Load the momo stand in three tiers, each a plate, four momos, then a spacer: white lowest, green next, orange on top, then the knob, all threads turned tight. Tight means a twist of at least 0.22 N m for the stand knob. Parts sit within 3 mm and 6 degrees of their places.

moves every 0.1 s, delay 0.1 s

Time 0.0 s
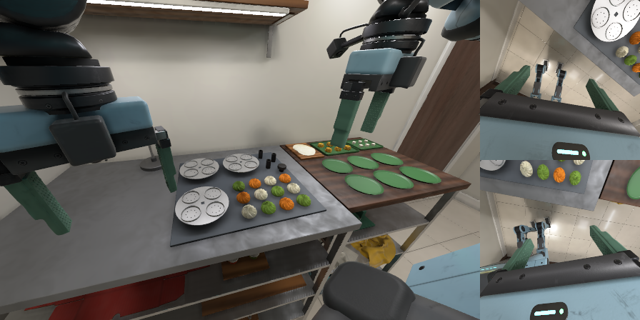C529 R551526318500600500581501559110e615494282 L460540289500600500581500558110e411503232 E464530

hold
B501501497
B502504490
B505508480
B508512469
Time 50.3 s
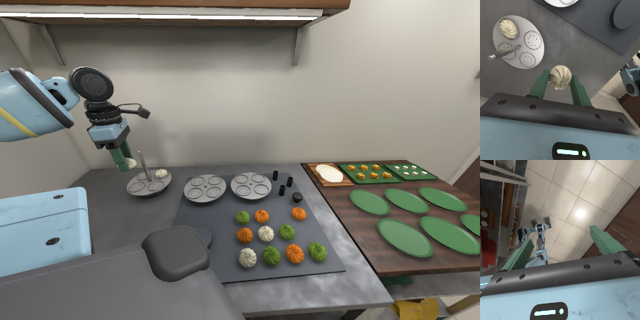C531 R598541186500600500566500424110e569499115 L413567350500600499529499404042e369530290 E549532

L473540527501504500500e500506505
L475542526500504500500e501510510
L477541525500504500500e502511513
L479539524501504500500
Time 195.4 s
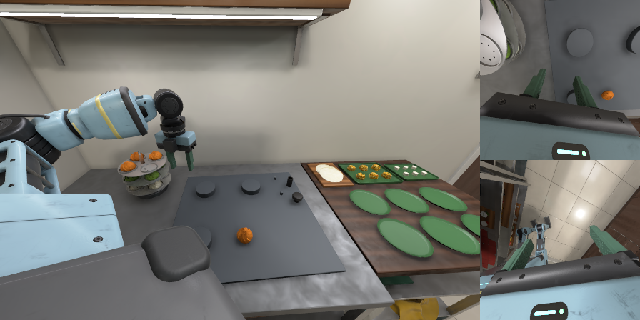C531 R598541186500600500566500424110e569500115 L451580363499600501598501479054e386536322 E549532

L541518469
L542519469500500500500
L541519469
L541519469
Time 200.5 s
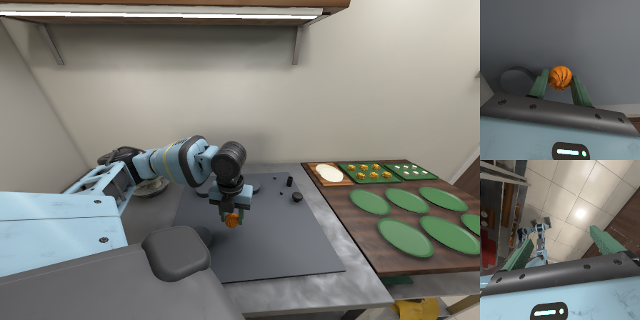C531 R598540186500600500566501425110e569500115 L490603330500600500598500479043e415561342 E549532

L455483525
L455482525
L454482525
L455483524e469469467
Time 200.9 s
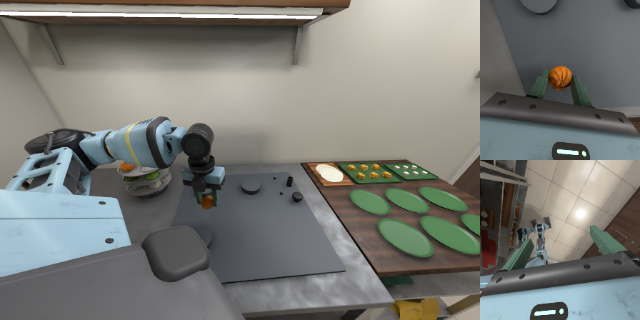C531 R598540186500600500566501424110e569500115 L471595341500600500598500479043e394543330 E549532

L454483525e474476468
L454483525
L454483525500500501500
L455483525
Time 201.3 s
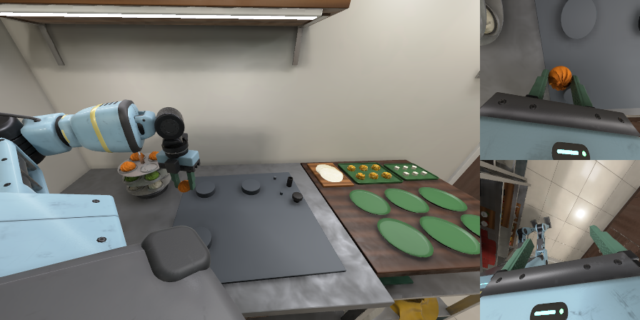C531 R598541186500600500566501424110e569500115 L451588352500600500598500479043e382532316 E549532

L455483525
L455483525e492495485
L456484524
L459485522
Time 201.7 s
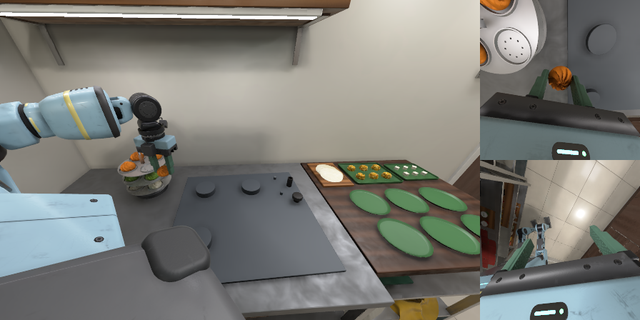C531 R598541186500600500566501424110e569500115 L431581363500600500598500479043e378527308 E549532

L469488517
L480492511
L490496505
hold
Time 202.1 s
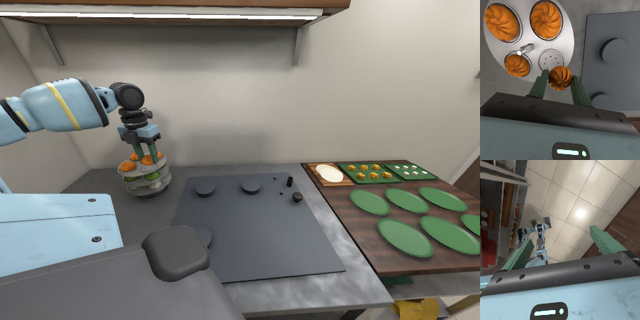C531 R598541186500600500566501424110e569500115 L417576371499600500598501479043e377526306 E549532

hold
hold
L497505504
L493511507
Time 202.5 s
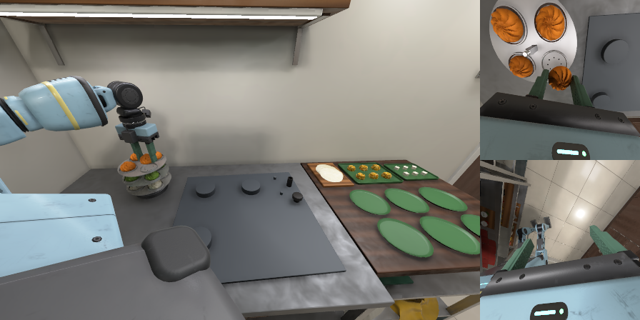C531 R598541186500600500566500424110e569500115 L416575371499600500598501479043e377526305 E549532

L492516507
L494518505
L497515503
L499509501500500500511
